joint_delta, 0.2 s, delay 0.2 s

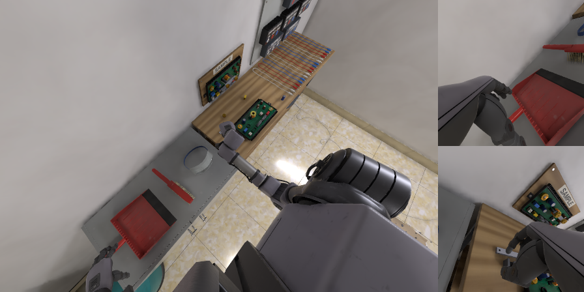R joints -10 1 102 -27 -59 35, 424 -345 882, 2 -14 -99, 87 -48 9, 14, tips 15 26 124, 22 67 125, 5 44 75, -11 40 66, -27 37 59. L joints -35 46 131 16 -51 25, 345 376 975, 6 7 -100, -98 17 -4, 96, tips 15 12 123, 26 -105 124, 5 -106 125, -16 -106 122, -40 -102 103. Torso joints 578. Base. Camera 197 -40 1665, 24 -27 -93, -75 -66 0

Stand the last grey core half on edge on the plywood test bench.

R500502500502500500501t500500500i500500500m500500500r500500500l500500499 L501497501500498497500 B500497500
